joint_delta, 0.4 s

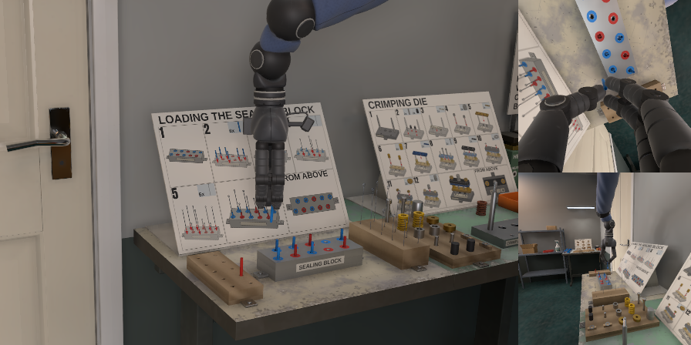R joints 121 15 -126 91 -60 33 43, 820 -24 139, -6 5 -100, -53 85 7, 0, tips 0 -9 176, 15 10 179, -15 9 178. Torso joints 569. Base. Camera 167 1181 559, 47 -84 -26, -87 -50 3

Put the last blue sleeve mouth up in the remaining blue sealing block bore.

R515575499614491457368501t500502499i500497499m500501500 B500500500
